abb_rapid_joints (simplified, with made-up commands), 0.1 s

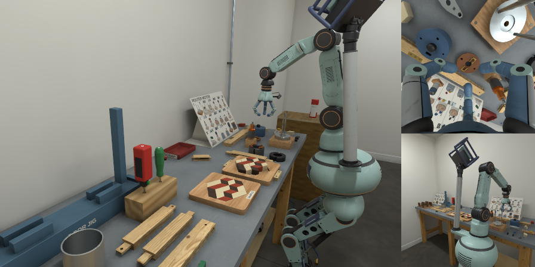R joints 18 -1 119 4 54 -118, 338 -104 156, -1 2 -100, -13 99 2, 45, tips 0 -31 133, 26 15 133, -27 15 133. Torso joints 233. Base. Camera 60 1434 487, 39 -87 -29, -91 -42 2
MoveAbsJ [17.8,-1.4,118.6,4.5,54.4,-117.6], v10, fine, tool0;
g_MoveTo 45.1;
Set_thumb [0.0,-30.8,132.7];
Set_index [26.1,14.9,132.8];
Set_middle [-26.7,15.4,132.8];
Set_torso [233.3];
Set_base [0.0,0.0,0.0];

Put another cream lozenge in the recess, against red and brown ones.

MoveAbsJ [25.2,4.0,114.9,4.8,52.6,-125.1], v400, fine, tool0;
g_MoveTo 45.3;
Set_thumb [0.0,-31.3,133.1];
Set_index [25.7,14.9,132.7];
Set_middle [-26.8,15.4,132.7];
Set_base [0.0,0.2,0.0];
